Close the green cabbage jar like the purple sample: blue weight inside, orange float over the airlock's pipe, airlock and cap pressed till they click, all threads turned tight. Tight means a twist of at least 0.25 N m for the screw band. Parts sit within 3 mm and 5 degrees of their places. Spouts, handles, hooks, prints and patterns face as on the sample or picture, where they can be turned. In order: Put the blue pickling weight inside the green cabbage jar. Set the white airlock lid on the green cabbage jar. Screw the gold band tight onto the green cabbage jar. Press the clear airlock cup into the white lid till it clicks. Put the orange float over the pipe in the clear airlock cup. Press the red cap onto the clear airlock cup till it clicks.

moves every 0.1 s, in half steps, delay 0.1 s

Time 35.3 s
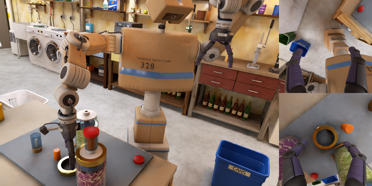C523 R446631395500600500456500590103t500440646i500560647e438542446 L584550460500600500400500492126t500575646i500426647e623483502

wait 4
R502496504
hold
hold
R502506504
R503518505
R503528505
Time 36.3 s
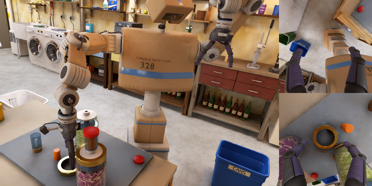C523 R446632395500600500456500590103t500440646i500560647e439543446 L584550460500600500400500492126t500575646i500426647e623483502

R503534503
R500534503
R500530503t500506500i500495500
R502518504
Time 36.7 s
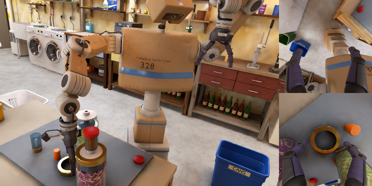C523 R446640395500600500456500590103t500440646i500560647e440548445 L584550460500600500400500492126t500575646i500426647e623483502

R502508504i500495500
Ri500495500
Ri500495500
Rt500501500i500495500
